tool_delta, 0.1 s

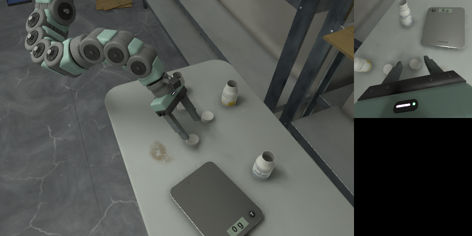R 40 682 517, 53 80 -29, -47 0 -88, 70. Base. Camera 759, 0 78 63, 100 0 0

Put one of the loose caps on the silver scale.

R492501521 B500500500
